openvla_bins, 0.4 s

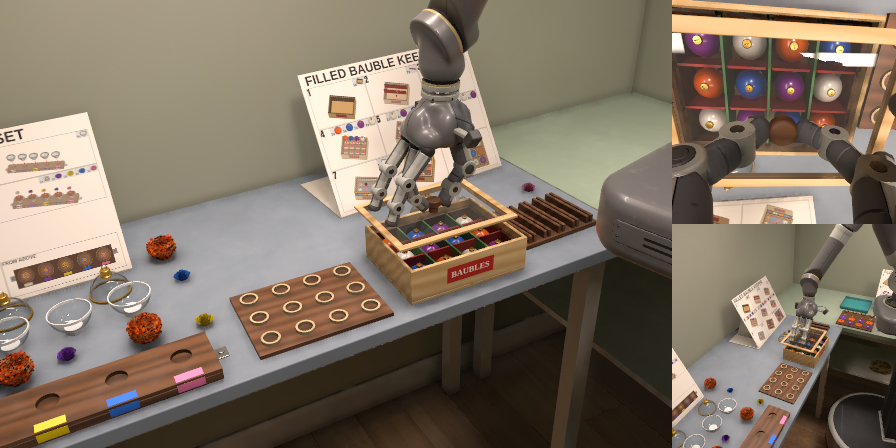R 166 -46 1121, 1 88 48, -91 21 -35, 20, tips 0 -24 176, 30 95 176, 0 19 178, -30 95 176. Base. Camera 1455, -7 -87 -49

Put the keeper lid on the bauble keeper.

142 139 130 128 129 128 9 128 128 128 128 128 128 128 128 128 128 128 128 128 128 128
